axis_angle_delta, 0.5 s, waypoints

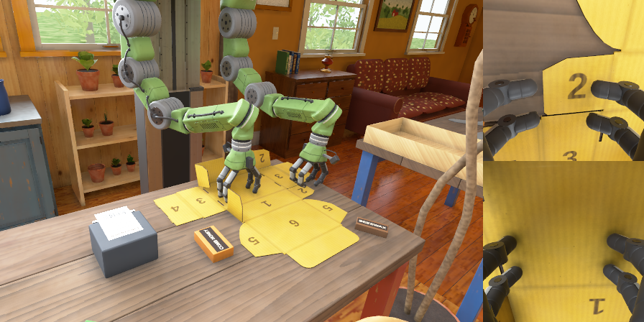R 471 -48 17, 1 0 -100, -1 100 0, 91, tips 19 -55 147, 18 52 146, -18 52 146, -18 -55 146. L 549 178 16, 1 -19 -98, 1 -98 19, 48, tips 18 32 130, 18 -32 131, -18 -31 131, -18 31 130. Base. Camera 1185 -612 538, -71 57 -41, 60 80 7

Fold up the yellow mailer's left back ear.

right position: -0.2 -0.2 -1.9; rotation: -0.16 0.98 0.10 0.9; gripper: 9.7; thumb: -0.1 0.3 0.0; index: 0.0 0.8 0.2; middle: 0.0 0.7 0.0; ring: 0.0 0.1 0.2
left position: 0.4 -0.1 -0.2; rotation: -0.05 1.00 -0.02 0.2; gripper: 4.8; thumb: 0.0 0.0 0.1; index: 0.0 -0.1 0.1; middle: 0.0 -0.1 0.0; ring: 0.0 0.1 0.1
base: 0.0 0.0 0.0
